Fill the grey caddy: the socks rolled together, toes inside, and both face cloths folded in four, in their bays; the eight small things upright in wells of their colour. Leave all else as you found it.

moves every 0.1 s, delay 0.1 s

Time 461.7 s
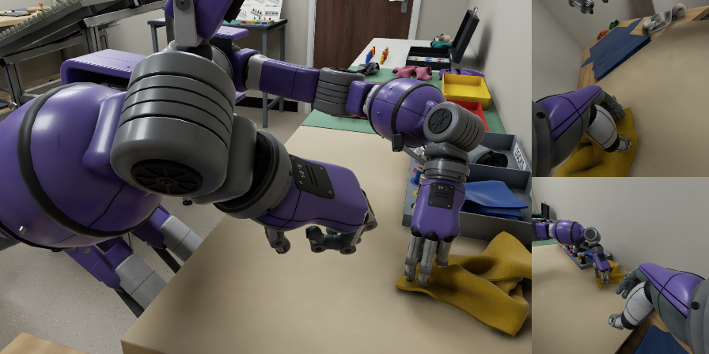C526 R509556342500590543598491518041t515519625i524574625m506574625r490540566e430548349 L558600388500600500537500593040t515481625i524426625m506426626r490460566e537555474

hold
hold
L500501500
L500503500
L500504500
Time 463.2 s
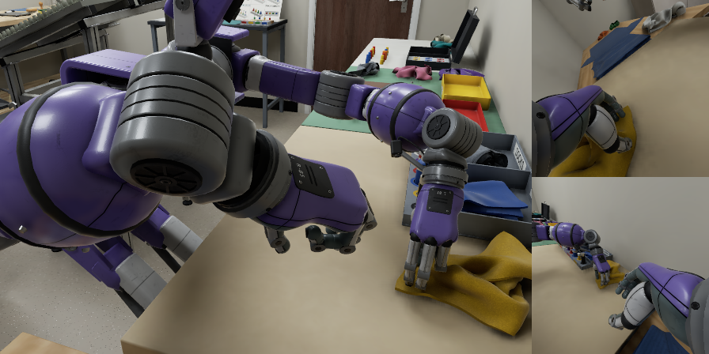C526 R509556342500590543598491518041t515519625i524574625m506574625r490540566e430548349 L558603387500600499537501593040t515481624i524426625m507426625r490460566e537556474

hold
Li500498500
Lt500496500i500504500m500504500
hold
Lt500496500m500504500
Lt500496500i500504500m500504500
Li500504500m500504500
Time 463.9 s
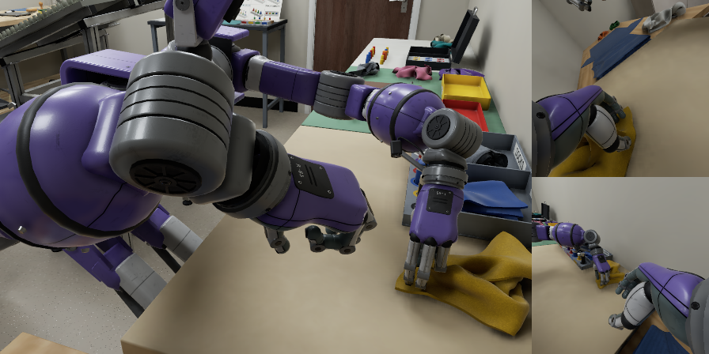C526 R509556342500590543598491518041t515519625i524574625m506574625r490540566e430548349 L558603387500600499537501593034t515478624i524429625m506429625r490460566e537556474

Lt500496500i500504500m500504500
L500505501i500504500m500504500
Lt500496500i500504500m500504500
L501504501t501496500i500504500m500504500
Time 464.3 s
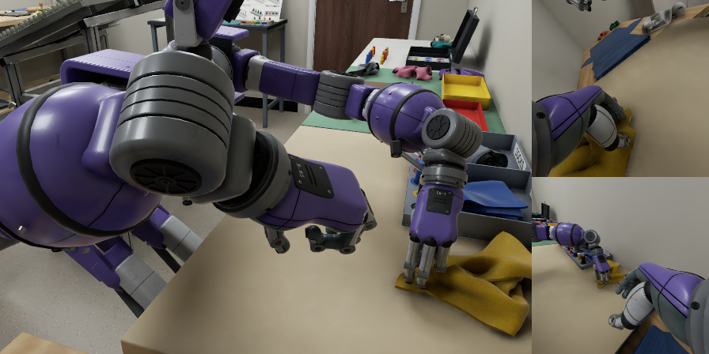C526 R509556342500590543598491518041t515519625i524574625m506574625r490540566e430548349 L558603387500600499537501593026t514475624i524434625m506434625r490460566e537556474

Lt501496500i500504500m500504500
Lt501496500i500504500m500504500
Lt500496500i500504500m500504500
Lt500496500i500504500m500504500
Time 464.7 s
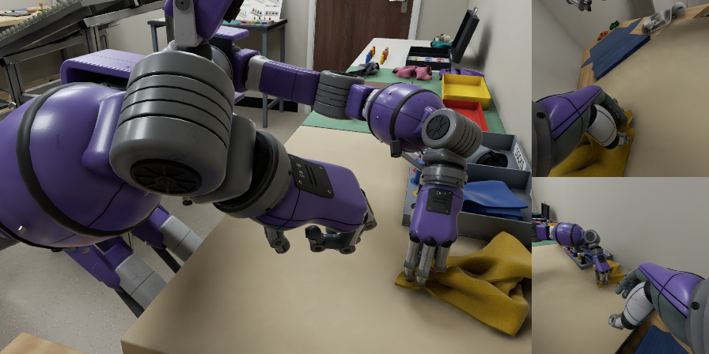C526 R509556342500590543598491518041t515519625i524574625m506574625r490540566e430548349 L558603387500600499537501593018t515471624i524438625m506439625r490460566e537556474

Lt500496500i500504500m500504500
Lt500495500i500504500m500504500
Lt500495500i500504500m500504500
Lt500494500i500505500m500504500
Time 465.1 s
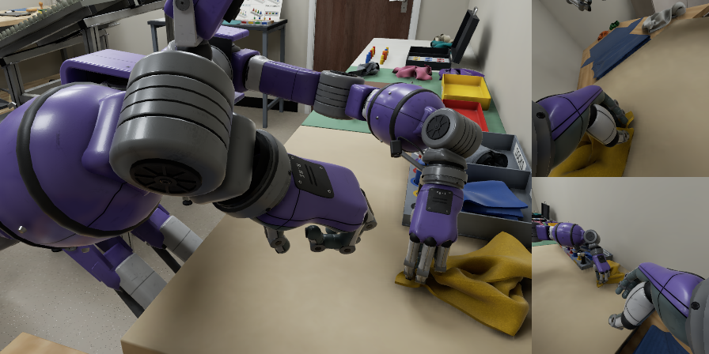C526 R509556342500590543598491518041t515519625i524574625m506574625r490540566e430548349 L558603387500600499537501593010t515468625i524443625m506443625r490460566e537556474

Lt500493499i500505500m500505500
Lt501497499i499506500m500505500
Li499507499m500506500
Lt501495499i499505499m499502499
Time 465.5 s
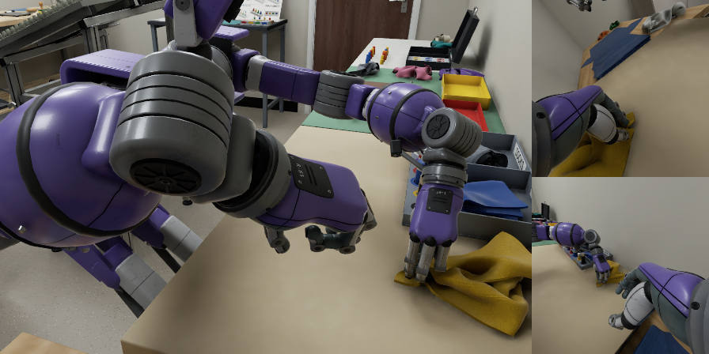C526 R509556342500590543598491518041t515519625i524574625m506574625r490540566e430548349 L558602387500600499537501593006t514467625i524446626m507446626r490460566e537556474

Lt502483496i498507497m499506497r500500499
Lt503472490i497511495m499510494r500500497
Lt504466486i496515493m499514492
Lr500500497
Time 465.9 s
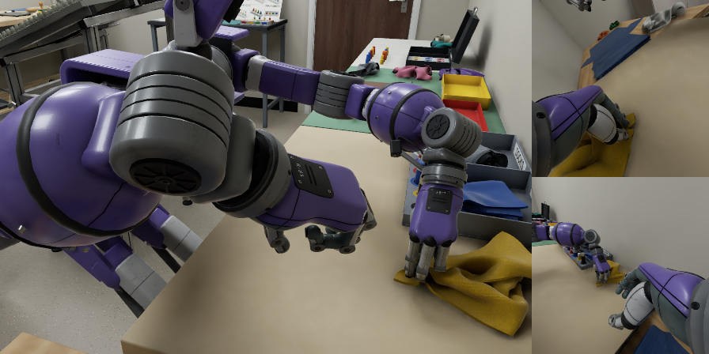C526 R509556342500590543598491518041t515519625i524574625m506574625r490540566e430548349 L558603387500600499537501593003t514466625i525448626m507447626r490459565e537556474

L500504500i493513494r500500497
hold
Lr500500497
Li497514494
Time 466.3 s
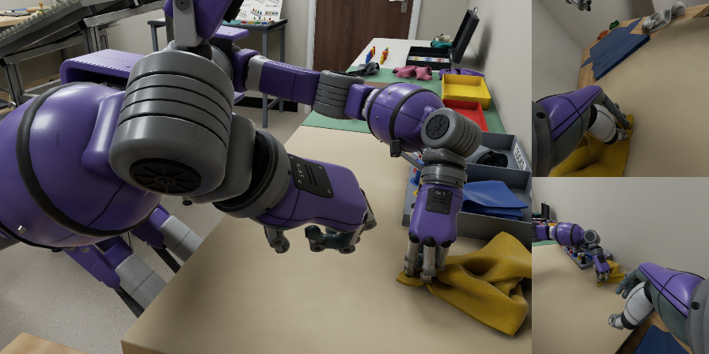C526 R509556342500590543598491518041t515519625i524574625m506574625r490540566e430548349 L558603387500600499537501593002t512466625i522450625m501449624r490459561e537556474

Lr500499497
hold
L501505500i501513494r500499498
Lr500499499
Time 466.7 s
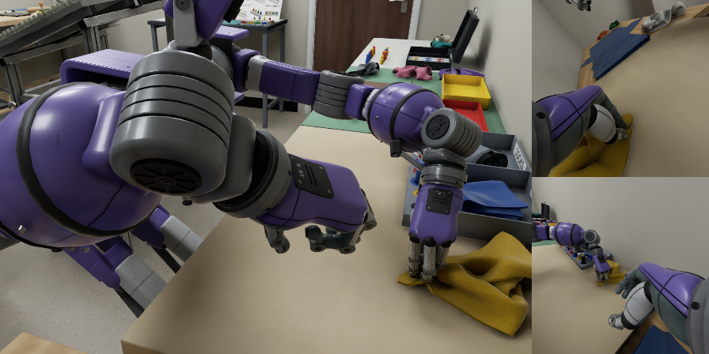C526 R509556342500590543598491518041t515519625i524574625m506574625r490540566e430548349 L558603387500600499537501593000t511465625i518451625m501449624r490458557e537556474

L501504501r500499499
Lr500499499
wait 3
L501505500
hold
hold
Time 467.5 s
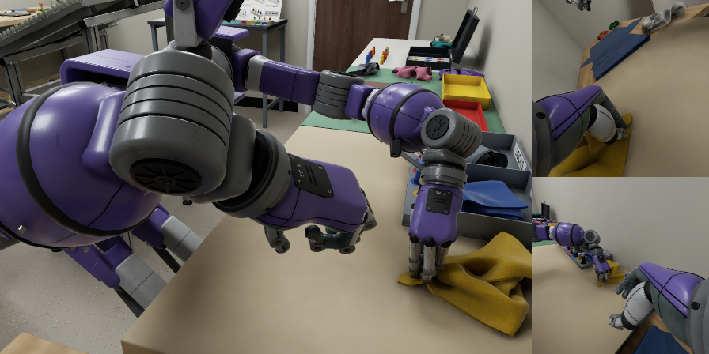C526 R509556342500590543598491518041t515519625i524574625m506574625r490540566e430548349 L558603388500600499537501593000t511465625i518450625m501449624r490457556e537556474

L501500500
hold
L500497500e501494500
L500492501e502491501
L500487501e502490502
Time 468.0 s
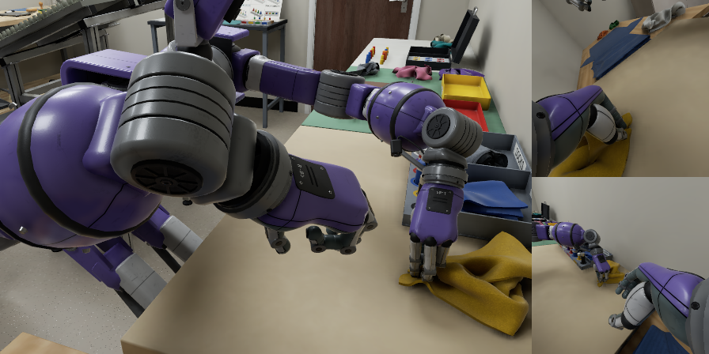C526 R509556342500590543598491518041t515519625i524574625m506574625r490540566e430548349 L558602388500600500537500593000t511465625i517450625m502449624r490457556e537555474

L499484500
L499484500501499500500
L498483501501498500500
L497483502500498501500
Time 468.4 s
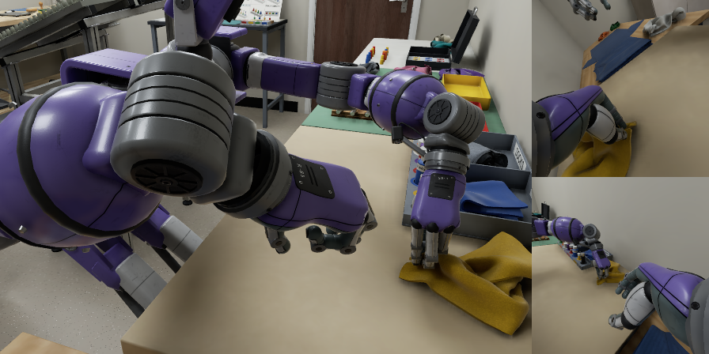C526 R509556342500590543598491518041t515519625i524574625m506574625r490540566e430547349 L558595388500600500537500593000t511465625i517450625m502449624r490457556e538550475

L498483502499497501500
L497483502498496501500
L496483503498495500500
L496484503498495500500
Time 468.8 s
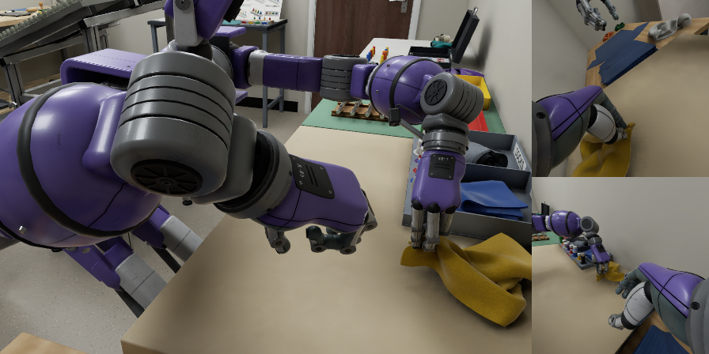C526 R509556342500590543598491518041t515519625i524574625m506574625r490540566e430547349 L557588389499600499533501595000t511465625i517450625m502449624r490457556e540548478

L496485502498495501500
L497489502499496501500
L498491502499497501500
L499494501
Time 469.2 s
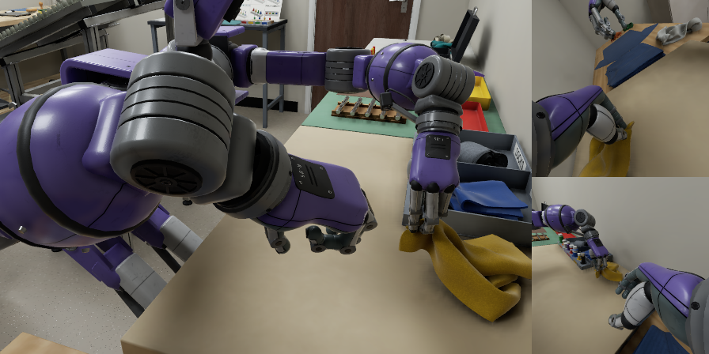C526 R509556342500590543598491518041t515519625i524574625m506574625r490540566e430547349 L555581390499600496525504597000t511465625i517450625m502449624r490457556e542545484

L499496500499499500500
L499498500
hold
hold
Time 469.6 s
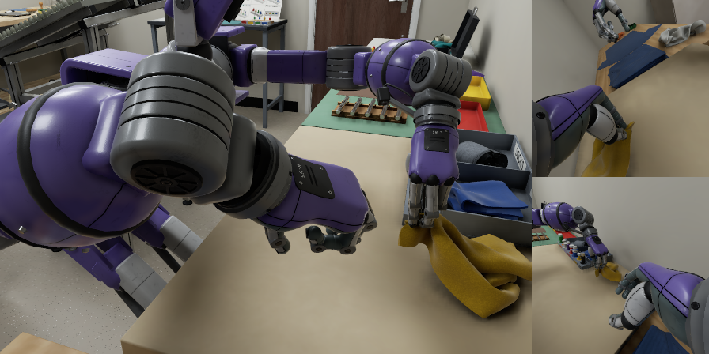C526 R509556342500590543598491518041t515519625i524574625m506574625r490540566e430547349 L554580390498600495524505597000t511465625i517450625m502449624r490457556e543544484

hold
L500498500500499500500
L499494500500498500500
L499490499499496500500
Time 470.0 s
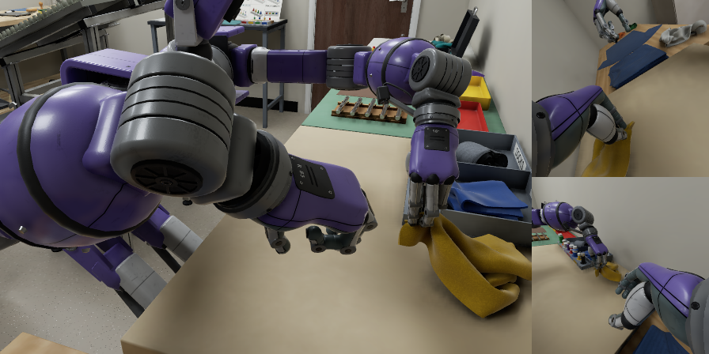C526 R509556342500590543598491518041t515519625i524574625m506574625r490540566e430547349 L554579390498600495523505597000t511465625i517450625m502449624r490457556e543544485

L498487499498495500500e502489504
L498483499498494500500
L498480499498493500500
L498477498498492500500
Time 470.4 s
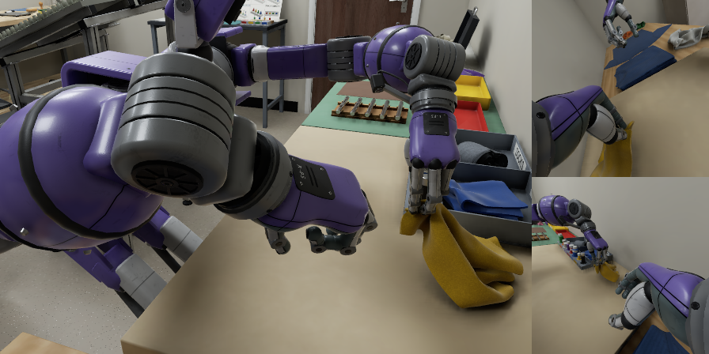C526 R509556342500590543598491518041t515519625i524574625m506574625r490540566e430548349 L553571389499600492513508599000t511465625i517450625m502449624r490457556e543538487

L497478499498492500500
L497478499497492500500
L497476498497491500500
L497477498497491500500
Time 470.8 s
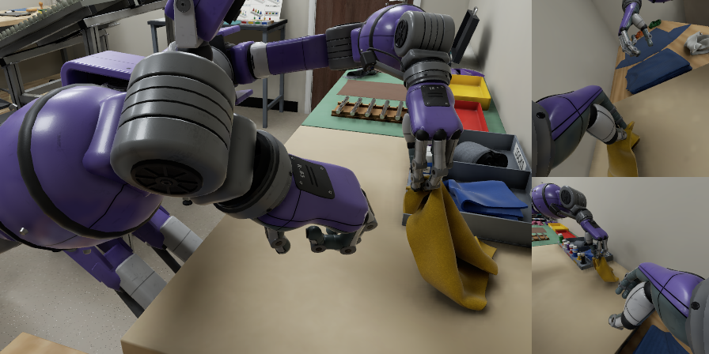C526 R509556342500590543598491518041t515519625i524574625m506574625r490540566e430548349 L552563388500599489502511599000t511465625i517450625m502449624r490457556e543534489

L497477499497492500500e497481505
L497477500498492499500
L496477501497491499500
L494478502497490499500
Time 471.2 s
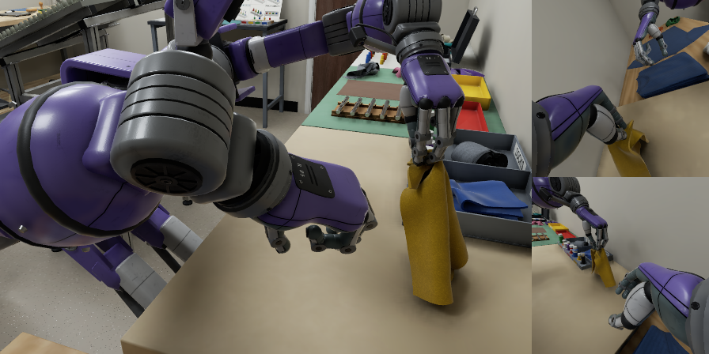C526 R509556342500590543598491518041t515519625i524574625m506574625r490540566e430547349 L551551388503599484488516598000t511465625i517450625m501449624r490457556e541524491

L494478503497490499500
L494477504496490499500
L493479505496490499500
L492479506496489499500
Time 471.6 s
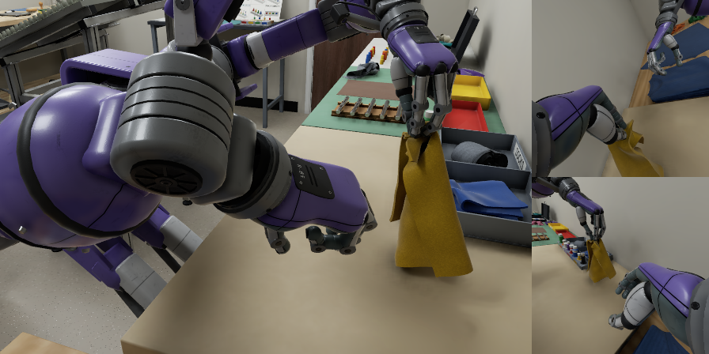C526 R509556342500590543598491518041t515519625i524574625m506574625r490540566e430548349 L549542389506598480475521595000t511465625i517450625m501449625r490457556e540519494

L492479507496488498500
L491479508496488498500
L491480508496489498500e494487507
L491481509496489498500e497493504
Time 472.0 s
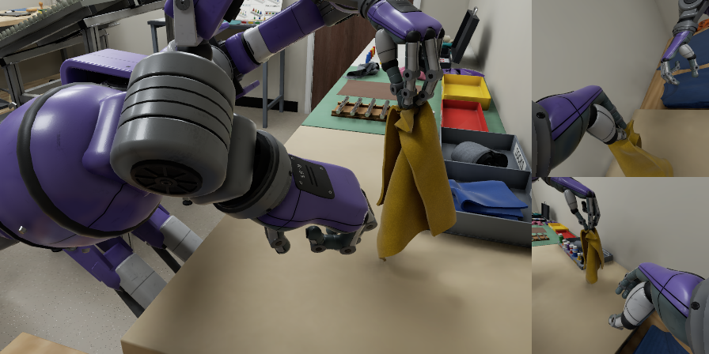C526 R509556342500590543598491518041t515519625i524574625m506574625r490540566e430548349 L545532393514596475458528586000t510465625i517450625m501449625r490457556e536509499

L491481508496489498500e497495502
L492482507497489498500e497496499
L492482507497490498500e497497497
L493485506497492498500e498498498
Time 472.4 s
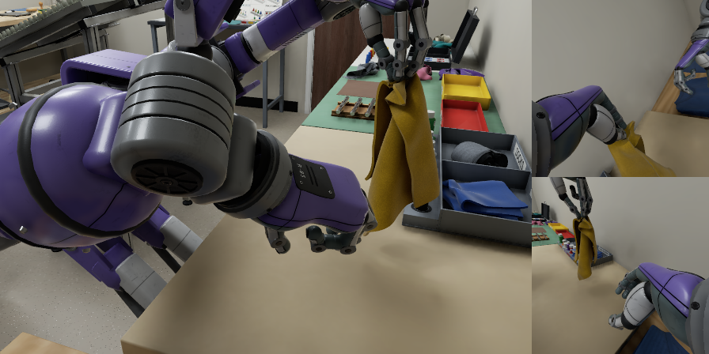C526 R509556342500590543598491518041t515519625i524574625m506574625r490540566e430548349 L541524396521594473445534576000t510465625i517450625m501449625r490457556e535508499

L495489504498494499500e498498498
L496493503499495499500e499500497
L498496502499497499500e500501497
L499498501e500501498
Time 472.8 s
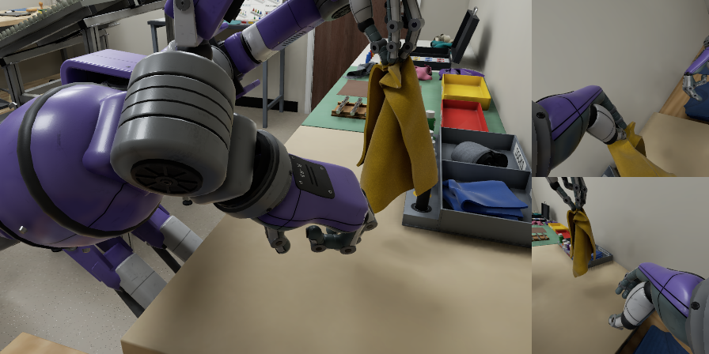C526 R509556342500590543598491518041t515519625i524574625m506574625r490540566e430548349 L540520398524593472440537571000t510464625i517450625m501449625r490457556e535508498

L500499500
hold
hold
hold
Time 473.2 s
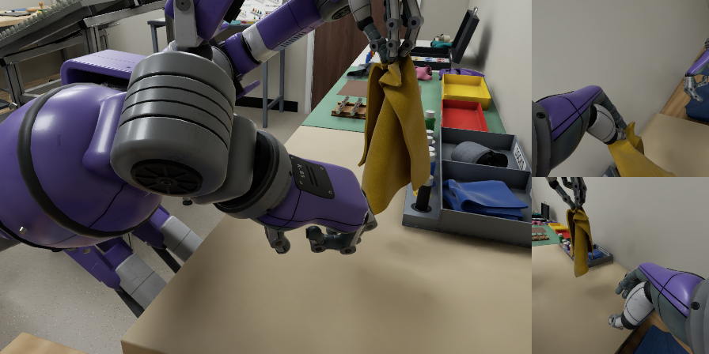C526 R509556342500590543598491518041t515519625i524574625m506574625r490540566e430548349 L540520398524593471440538571000t510464625i517450625m501449625r490457556e535508498

hold
hold
hold
hold
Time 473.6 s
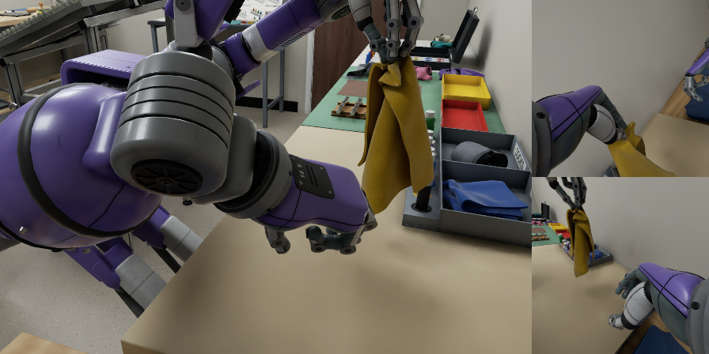C526 R509556342500590543598491518041t515519625i524574625m506574625r490540566e430548349 L540520398524593471441538571000t510464625i517450625m501449625r490457556e535508498

hold
hold
hold
hold
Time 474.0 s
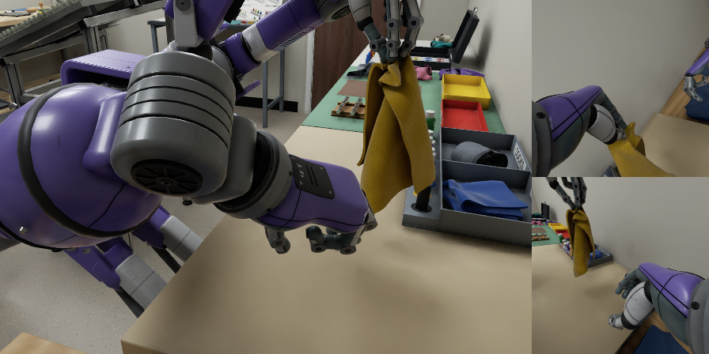C526 R509556342500590543598491518041t515519625i524574625m506574625r490540566e430548349 L540520398524593471441538571000t510464625i517450625m501449625r490457556e535508498

hold
hold
hold
hold
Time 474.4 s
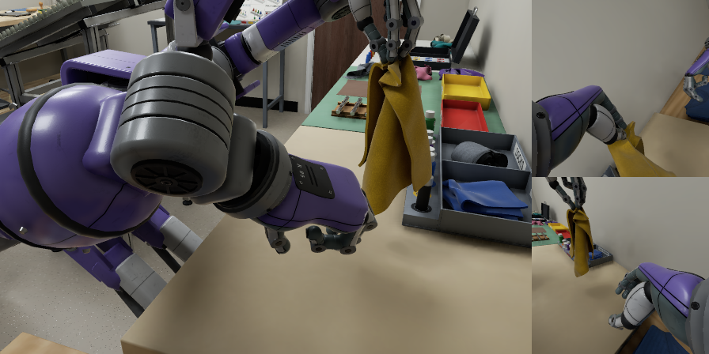C526 R509556342500590543598491518041t515519625i524574625m506574625r490540566e430548349 L540520398524593471441538571000t510464625i517450625m501449625r490457556e535508498

hold
hold
hold
hold
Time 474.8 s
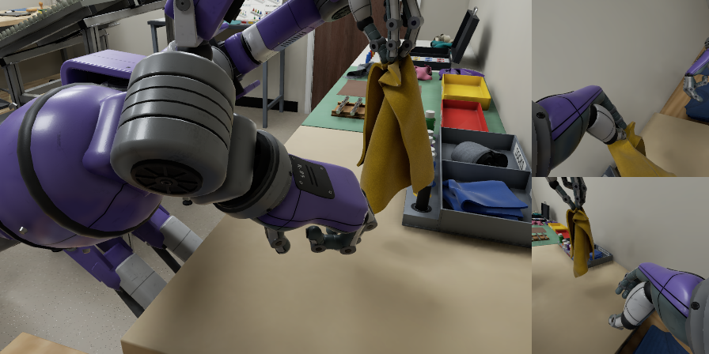C526 R509556342500590543598491518041t515519625i524574625m506574625r490540566e430548349 L540520398524593471441538571000t510464625i517450625m501449625r490457556e535508498

hold
hold
hold
hold
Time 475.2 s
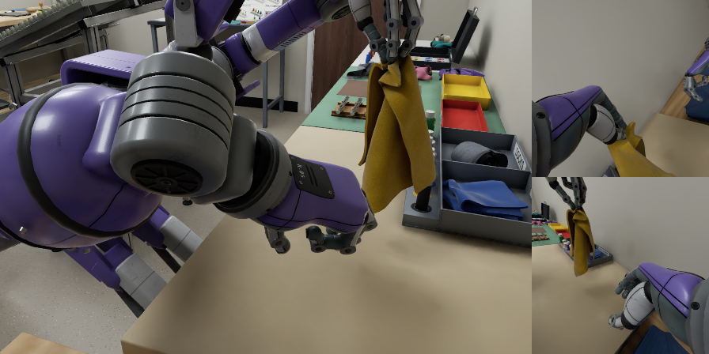C526 R509556342500590543598491518041t515519625i524574625m506574625r490540566e430548349 L540520398524593471441538571000t510464625i517450625m501449625r490457556e535508498

hold
hold
hold
hold
